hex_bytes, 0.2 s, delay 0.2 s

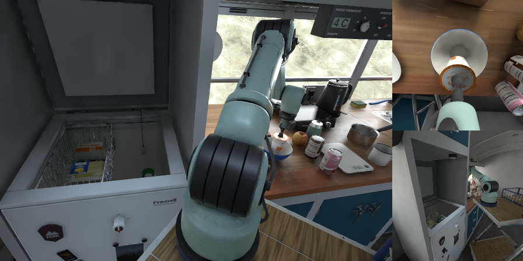R 423 536 841, 0 100 0, 87 0 48, 0. Camera 1423, 4 53 84, 100 -7 0

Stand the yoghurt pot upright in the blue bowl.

81D8188D8800800800FFF
